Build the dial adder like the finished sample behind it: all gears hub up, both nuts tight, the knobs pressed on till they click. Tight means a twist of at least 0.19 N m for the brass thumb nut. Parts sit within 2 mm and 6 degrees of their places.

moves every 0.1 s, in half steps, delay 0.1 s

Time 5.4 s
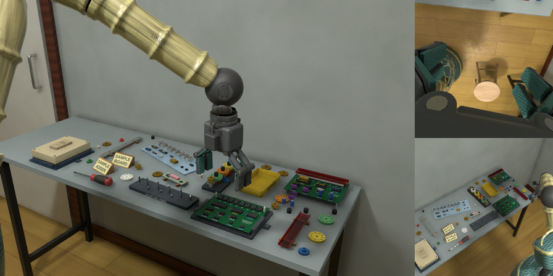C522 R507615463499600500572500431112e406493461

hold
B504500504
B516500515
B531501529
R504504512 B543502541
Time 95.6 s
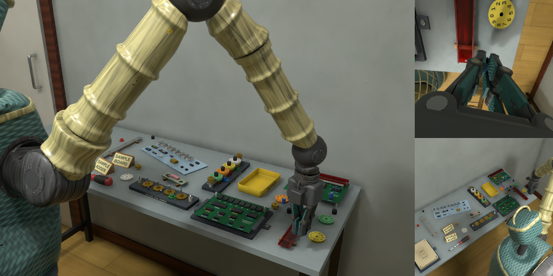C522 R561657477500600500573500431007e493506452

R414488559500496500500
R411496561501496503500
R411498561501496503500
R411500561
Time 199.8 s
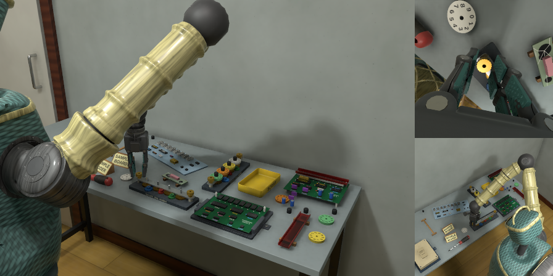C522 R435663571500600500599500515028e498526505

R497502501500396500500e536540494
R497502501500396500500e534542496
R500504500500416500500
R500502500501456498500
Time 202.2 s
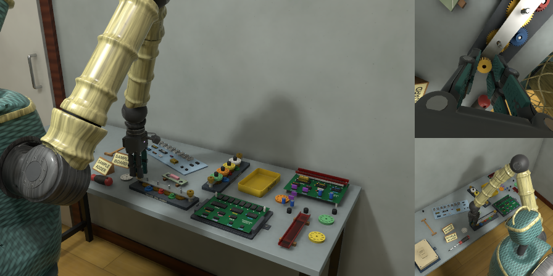C522 R435664571499600500463500407022e463504513

R501498498498608499500
R501496498499582497510e430480514
R501494498499500497505
R501494498499424497500
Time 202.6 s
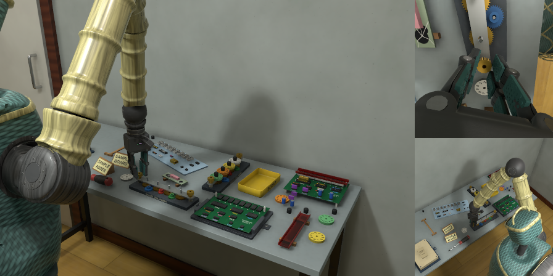C522 R435664571500600500415500448029e447499517

R503496497501394498500e579520478
R501498498501390498500
R498498499500390500500e594536478
R498500499500390500500e596544478
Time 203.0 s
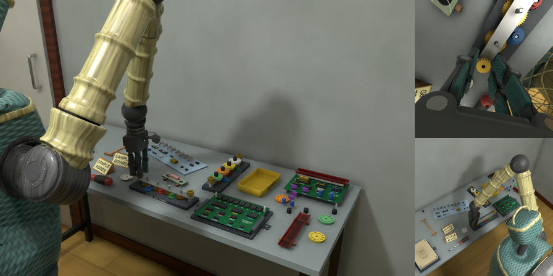C522 R435663571500600500477500403027e461503513

R501502498501392498500e593548479
R501500498501392498500
R498500499500390500500e578550485
R497500501500390500500e574554485
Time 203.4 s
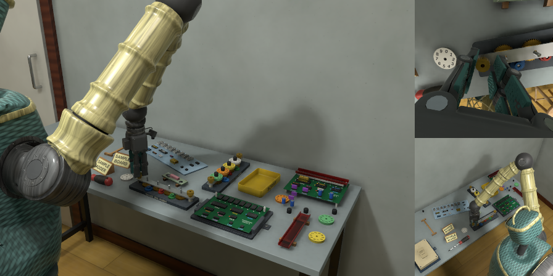C522 R435663571500600500557500418027e481513508

R500502500501392498500e567552487
R500500500501392498500
R499500502500390500500e553548490
R499500502500392500500e550550491
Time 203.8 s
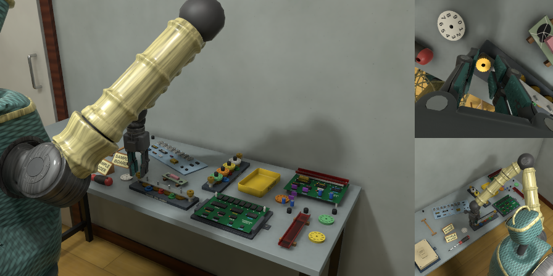C522 R435663571500600500599500486027e495523505

R502502501501394498500e544546491
R500502500501394498500
R498502499500396500500e532538495
R499502502500412500489
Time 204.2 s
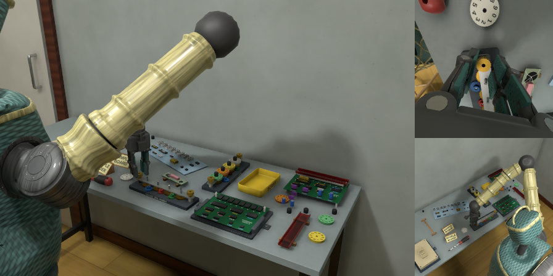C522 R435663571500600500578500562027e505533503

R502502501500484500500e506508500
R498500499500562500500
R498500499500598500500e471466504
R501500498500606500500e468464505
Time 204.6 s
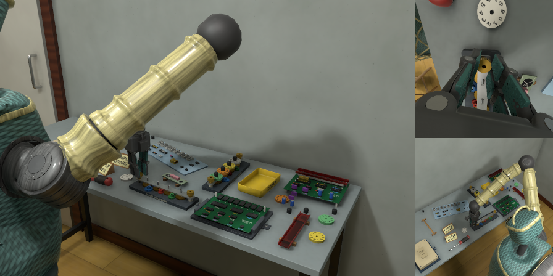C522 R435664571500600500581500558020e506535504

R499498497500606500500
R499498497498606499500e458456510
R499498497497608501500
R500498496499610502500e447452510
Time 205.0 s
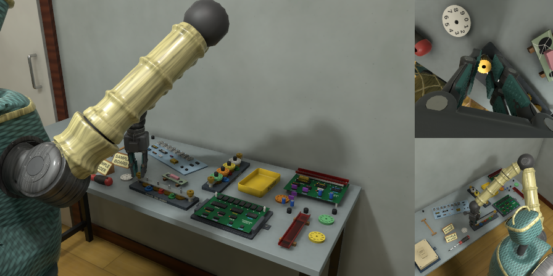C522 R435664571500600500598500483020e498527505

R500498496500610500500e440450512
R499498497498612499500
R499498497497612501500e425448517
R499498497497612501500
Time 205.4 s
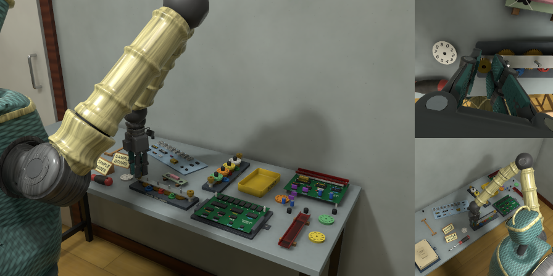C522 R435664571500600501554501416020e486516508

R499498497497612501500e415452517
R499498497498610499500e412456518
R499498497500590500500
R500500500500472500500e524510494
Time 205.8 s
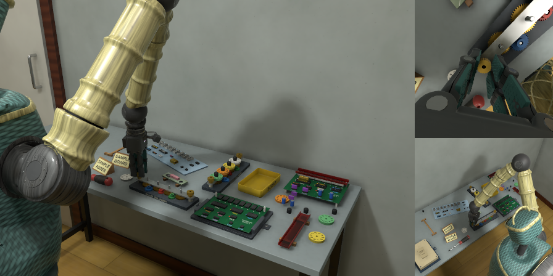C522 R435664571500600501477500403022e468506512

hold
hold
hold
hold
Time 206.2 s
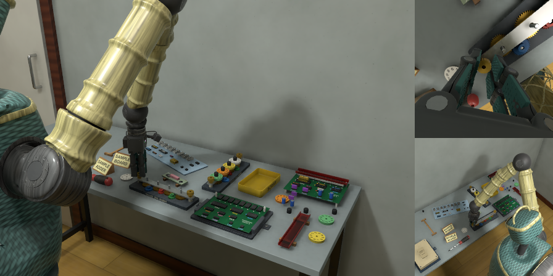C522 R435664571499600500497500400020e472508511

R498500499500500500490
hold
hold
hold
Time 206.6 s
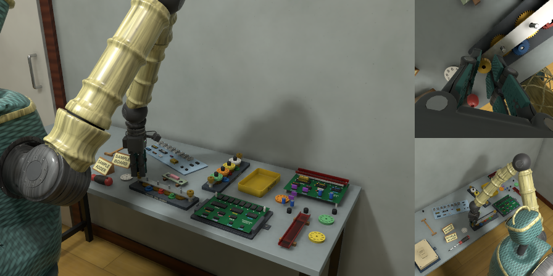C522 R435664571499600500497500400020e471508511

R500500500500504500500
R500500500500510500500
R500500500500516500500
R500500500500518500500
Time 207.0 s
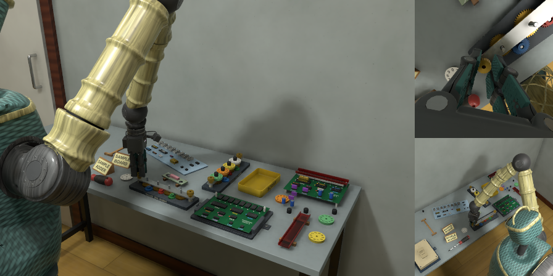C522 R435664571499600500493500400020e471507511

R500500500500516500500
R500500500500496500500
hold
hold
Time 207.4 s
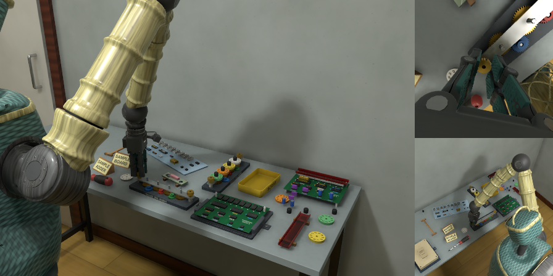C522 R435664571499600500490500401020e469507511

hold
hold
R500500500500500500510
R500500500500500500508
hold
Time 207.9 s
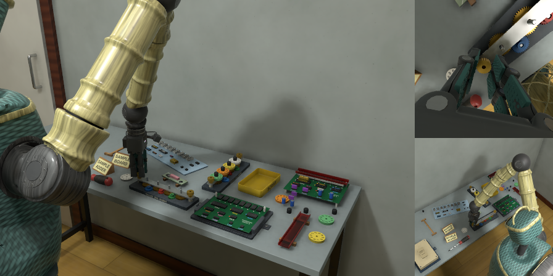C522 R435664571499600500490500400030e469507511

hold
R500496500
R500484500501500498500
R503474497499494497538
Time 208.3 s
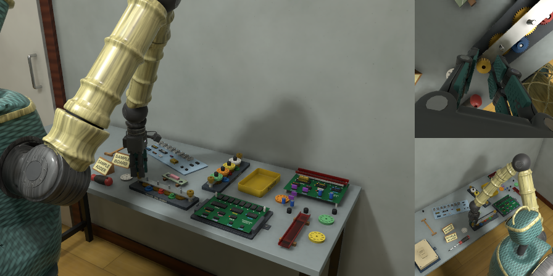C522 R435663571499600500490500400028e469507511

R520470486499480497500e540500455
R543474476500468500500
R565484464500464500500
R574492457500464500500e576520424
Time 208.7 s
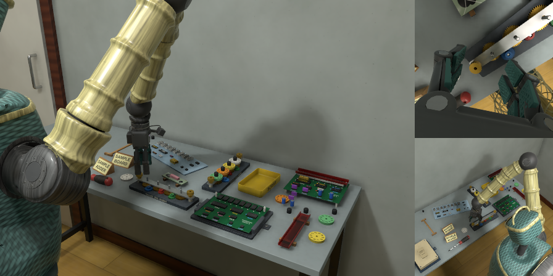C522 R442657567500600500507500400066e477506502

R572496457498462499500e579528421
R574500457499462497500e573530420
R578502457501462498500
R576500456500464500500
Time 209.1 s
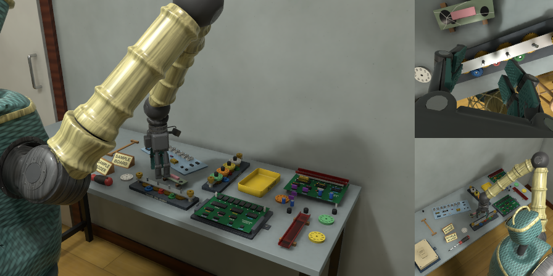C522 R459657558500600501536501407066e494512484

R574500455499464497500e555536416
R574500455499462497500e551540415
R576500458499462497500e546540412
R576500456499462497500e541542413
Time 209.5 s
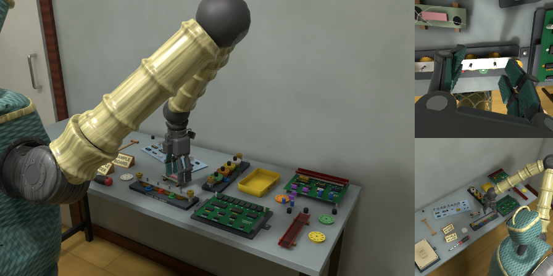C522 R475657548500600501560501420066e507521464

R576500456499464497500e535544413
R576500456499464497500e530544413
R576500456499462497500e526546414
R576500458498462499500e520546418
